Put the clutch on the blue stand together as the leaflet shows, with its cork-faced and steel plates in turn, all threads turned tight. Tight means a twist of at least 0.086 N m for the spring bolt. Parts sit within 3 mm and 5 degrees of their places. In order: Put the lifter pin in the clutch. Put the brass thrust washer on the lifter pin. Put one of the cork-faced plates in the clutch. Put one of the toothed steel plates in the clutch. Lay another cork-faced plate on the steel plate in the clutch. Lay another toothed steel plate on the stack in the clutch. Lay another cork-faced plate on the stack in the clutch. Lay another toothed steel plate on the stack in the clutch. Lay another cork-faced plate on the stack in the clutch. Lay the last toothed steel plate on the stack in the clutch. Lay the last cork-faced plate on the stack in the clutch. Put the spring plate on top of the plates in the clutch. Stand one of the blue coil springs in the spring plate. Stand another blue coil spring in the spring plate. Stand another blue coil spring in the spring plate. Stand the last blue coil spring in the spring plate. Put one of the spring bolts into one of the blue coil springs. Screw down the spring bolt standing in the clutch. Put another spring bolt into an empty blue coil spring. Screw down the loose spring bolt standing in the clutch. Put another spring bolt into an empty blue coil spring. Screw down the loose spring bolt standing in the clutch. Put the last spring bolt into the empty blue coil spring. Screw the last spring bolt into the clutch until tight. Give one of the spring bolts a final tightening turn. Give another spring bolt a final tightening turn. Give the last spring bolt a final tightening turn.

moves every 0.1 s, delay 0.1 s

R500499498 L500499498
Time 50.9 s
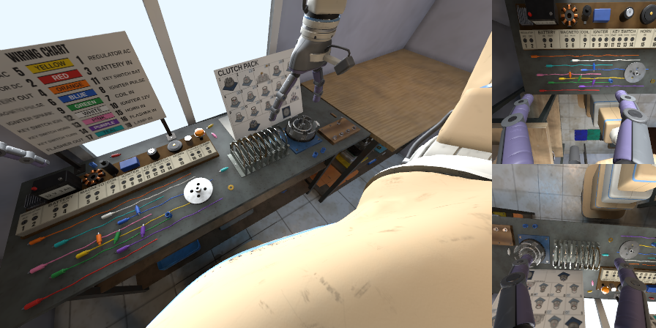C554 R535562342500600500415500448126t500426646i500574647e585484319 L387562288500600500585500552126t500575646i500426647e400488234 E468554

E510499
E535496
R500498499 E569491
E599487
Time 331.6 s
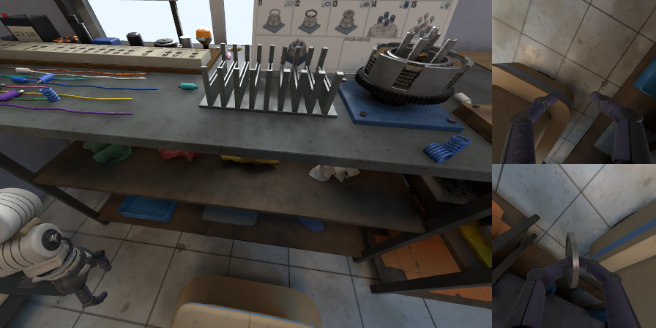C549 R611649217491596527417508445000t500495645i500509645e645536209 L407634262498599489462509592050t500534646i500467647e363544253 E508549

R508494504490504498500
R509494504489504497500e500483516
R509494504489504497500e499482514
R509494504490504498500
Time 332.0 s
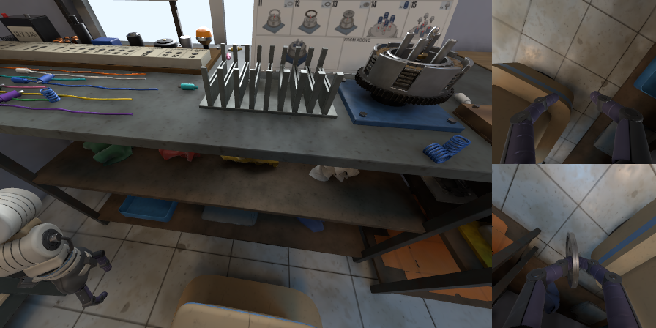C549 R614648218497599512414503450000t500495645i500509645e645529216 L407634262498599489462509592050t500534646i500467647e363545253 E508549

R508494504490504498500
R508494503490504498500
hold
R502498500498501499500
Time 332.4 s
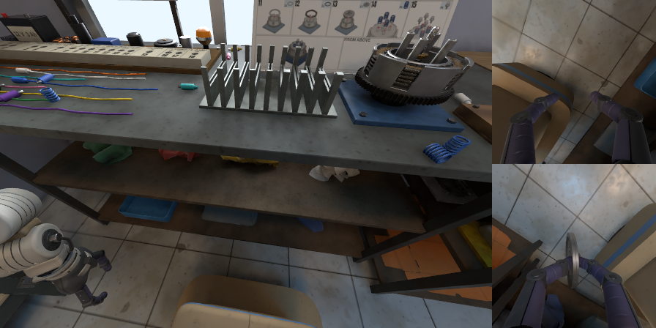C549 R618646219499600500411500454000t500495645i500509645e644524220 L407634262498599489462509592050t500534646i500467647e363544253 E508549

hold
hold
R499498499
hold
R500497500 L499498500
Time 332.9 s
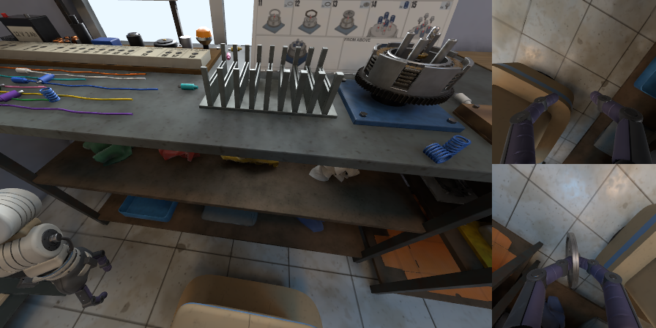C549 R618646219500600500411500455000t500495645i500509645e644524220 L407634262498599489462509592050t500534646i500467647e363544253 E508549

R500494500e500495496 L499494500e500498499
R500489500e500490492 L500489500e500494499
R499484500e500485490 L500484500e501489498
R499479500e500481490 L500480500501500500500e501485498
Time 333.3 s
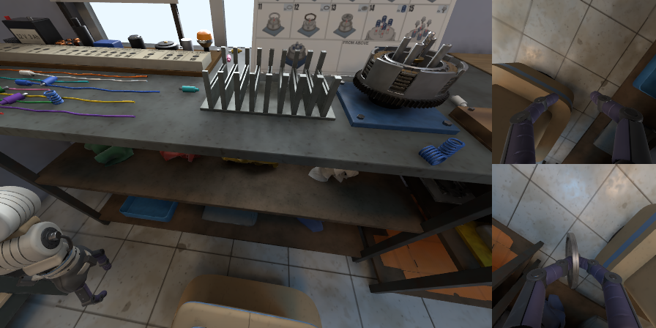C549 R618645221500600500411500454000t500495645i500509645e644524219 L407634264498599489462509592050t500534646i500467647e363545254 E508549

R500476499501500500500e499477492 L500477499e500483498
R500474499e498475496 L500475500e500483498
R500476500e499477495 L500476500e501484498
R500477500e500479492 L500478500e501483498
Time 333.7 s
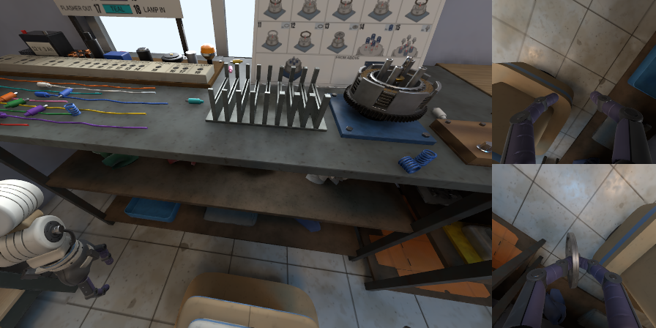C549 R618644224500600501411501454000t500495645i500509645e644523219 L407633267498600490462509592050t500534646i500467647e363546255 E508549

R500476499e500478491 L499477499e501481498
R500476499e500479492 L500477499e501482498
R500477499e500480492 L500477499e501483498
R500476500e500479493 L500476500e501481498
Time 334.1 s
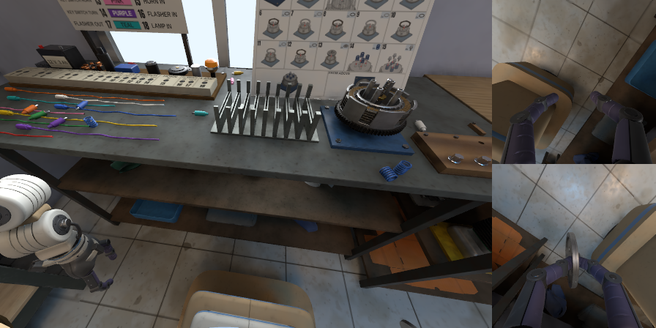C549 R619645227500600501411501455000t500495645i500509645e644524219 L408633270499599490462509592050t500534646i500467647e364548257 E508549

R500476500e500479493 L499477500e501480499
R500474499e499477493 L500475500e501478499
R500475499e500478493 L500476499e501478500
R500475499e500479493 L500476499e501478500
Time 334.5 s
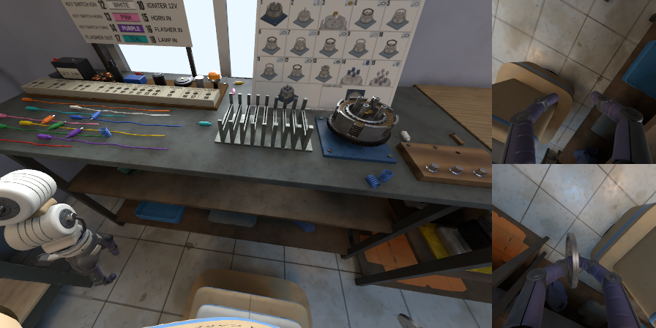C549 R619645230500600501411501455000t500495645i500509645e645524219 L408633273498599490462509592050t500534646i500467647e365548260 E508549

R500477499e500481493 L500477499e501479500
R500477499e500481494 L500478499e501479500
R500477499e500480495 L499477499e501478500
R499478499e500482495 L499478499e501480499
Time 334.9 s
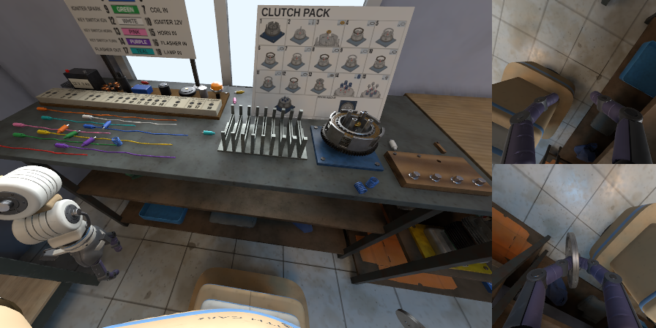C549 R620645232500600501411501454000t500495645i500509645e645526219 L408634275498599490462509592050t500534646i500467647e365549262 E508549

R499476499499500500500e500480495 L500477499e501479500
R500477499e500481495 L500478499e501479500
R500478499e500481495 L500478499e501480500
R500478499e500481495 L499478499e501480500
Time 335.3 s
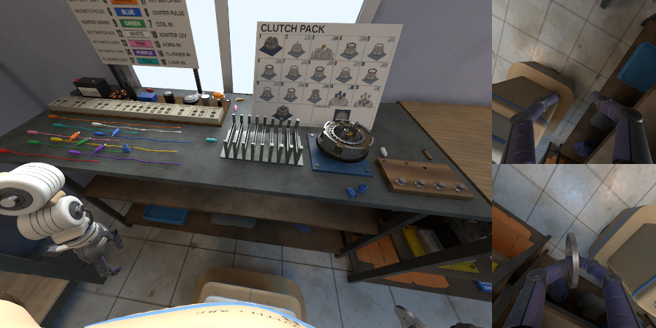C549 R620645234500600500411500454000t500495645i500509645e645527218 L409634277498599490462509592050t500534646i500467647e366549263 E508549

R500480499e500483495 L499481499499500500500e501482500
R500484499e500488493 L500485499e502483500
R499489499e501494494 L500490499e501487501
hold
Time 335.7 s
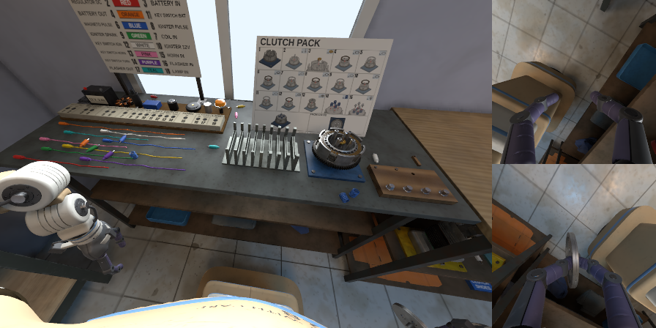C549 R620648236500600500411500454000t500495645i500509645e645530218 L409636279498599489462510592050t500534646i500467647e366550265 E508549

hold
hold
hold
hold
R500497499 L500497499
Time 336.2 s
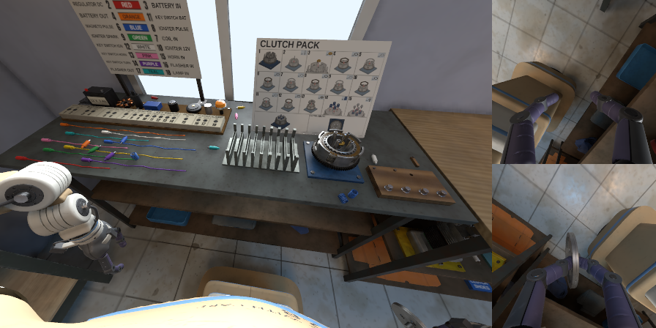C549 R620647236500600500411500454000t500495645i500509645e645530218 L409636279498599489462510592050t500534646i500467647e366550265 E508549

R500494499e500495499 L500494500e500496500
R500489499e500491498 L500490500e500491499
R500484500e500487497 L499485499e500486499
R500480500e500483497 L499481499e500482500
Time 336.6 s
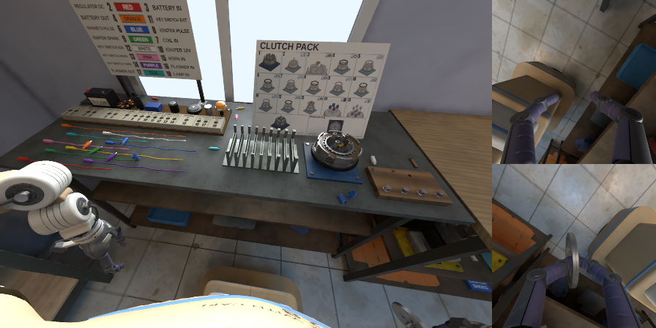C549 R620648236500600500411500454000t500495645i500509645e645529217 L409636279498599489462510592050t500534646i500467647e367549265 E508549

R500475500e499478497 L500476500e500479500
R500472499e499474498 L500472499e500477500
R500473499e499475498 L500473499e500477500
R500476499e500479497 L500476500e500479499
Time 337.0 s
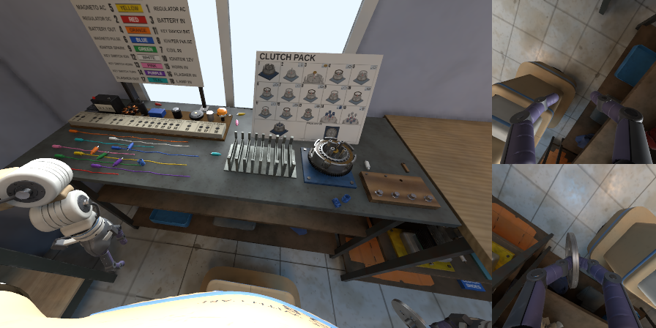C549 R620645238500600500411500454000t500495645i500509645e645527218 L409634281498599489462509592050t500534646i500467647e367548267 E508549

R499477499e500480497 L500477500e501479499
R499477499e500479497 L500477499e500478499
R500475499e500477498 L500476499e500477500
R500474499e500476498 L500475499e500477500
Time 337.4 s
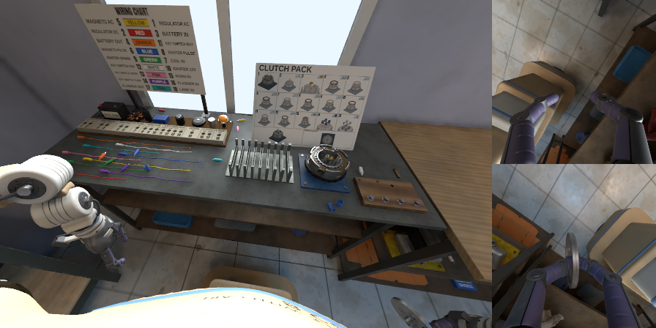C549 R620646239500600500411500454000t500495645i500509645e645528218 L409634282498599489462509592050t500534646i500467647e367548268 E508549

R499475499e500478497 L500476499e500478499
R499476499e500479497 L499476499e500478499
R500477499e500479498 L499477500e500478500
R500476500e500478498 L500477500e500479500
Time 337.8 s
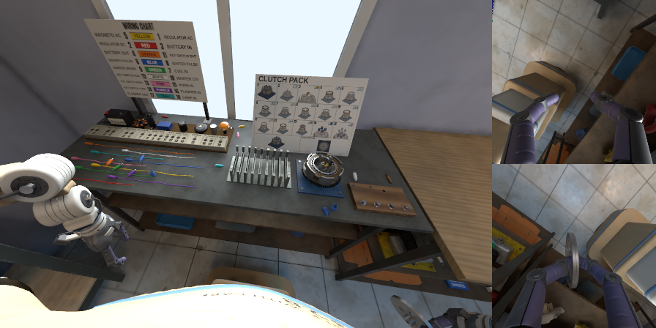C549 R621646240500600500411500454000t500495645i500509645e646529218 L409634283498599489462509592050t500534646i500467647e367548269 E508549

R500476500e500479498 L500477499e500479500
R499477499e500479498 L500478499e500479500
R499477498e500479499 L500477499e500479500
R500476499e500478499 L499477499e500478500
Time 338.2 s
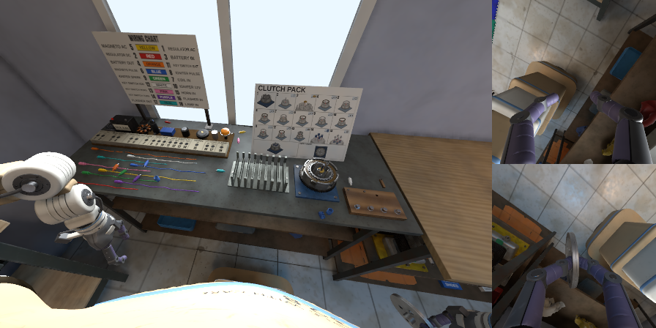C549 R621646241500600500411500455000t500495645i500509645e646530218 L409634284498599489462509592050t500534646i500467647e367549269 E508549

R500478500e500480499 L499478499e500480499
R499478499e500480499 L500478499e500480500
R500477499e500480499 L500478499e500480500
R500478499e500480499 L500479499e500480500
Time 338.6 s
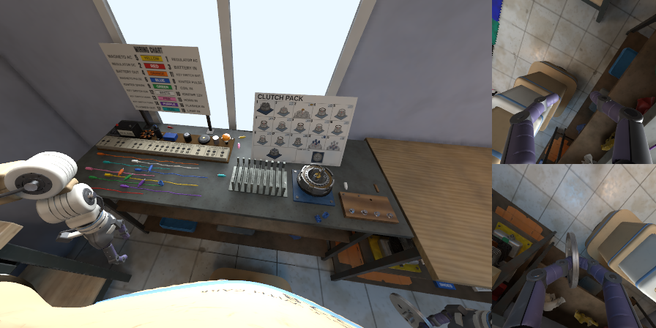C549 R621646241500600500411500454000t500495645i500509645e646530218 L410634285498599489462509592050t500534646i500467647e368548270 E508549

R499481499e500484498 L499482499e501481500
R500485499e500487498 L499485499e501483500
R500490499 L500491499e500490500
L500495499
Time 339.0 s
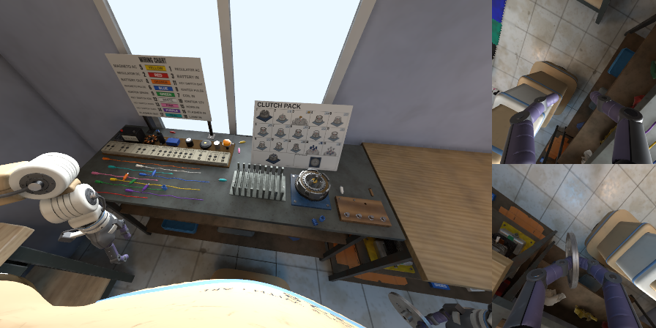C549 R621648242500600500411500454000t500495645i500509645e646533218 L410636285498599489462510592050t500534646i500467647e368550270 E508549

hold
hold
hold
R495496502502503504500
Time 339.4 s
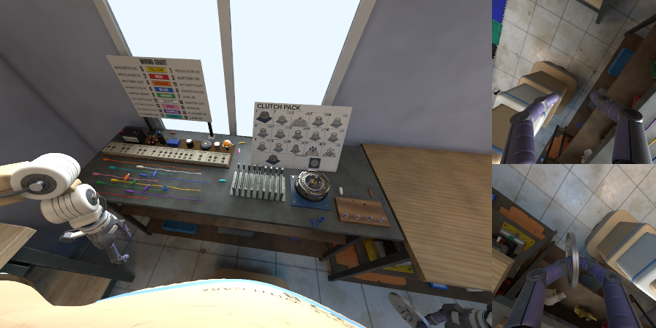C549 R621647242500600500411500454000t500495645i500509645e646533218 L410636285498599489462510592050t500534646i500467647e368550270 E508549

R490494504503506508500
R488493505504508510500
R488492506504508511500
R487492506505509511500
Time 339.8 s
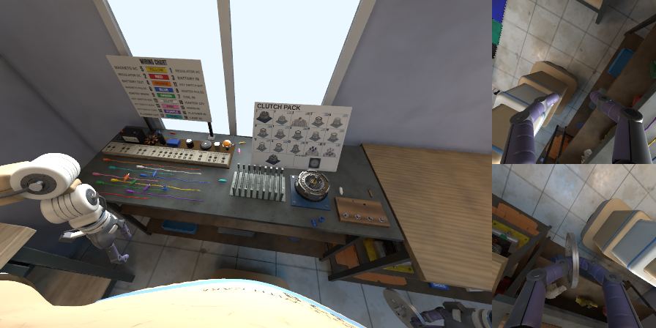C549 R616645244487599505407490464000t500495645i500509645e645528218 L410636285498599489462510592050t500534646i500467647e368550270 E508549

R487493506505509511500
R487493506505509511500
R487493506504508511500
R487493506504508511500
